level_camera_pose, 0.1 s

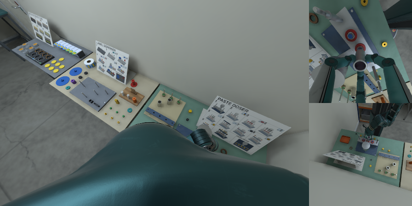R 256 661 73, 0 100 1, -100 0 8, 28, tips 0 -22 152, 19 11 152, -20 12 152. Base. Camera 842, 0 87 49, 100 0 0
R564665268500600501400500508028t500500500i500500500m500500500 B500500500

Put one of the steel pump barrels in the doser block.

R565666267500600500400500508014t500520490i478486487m523485486
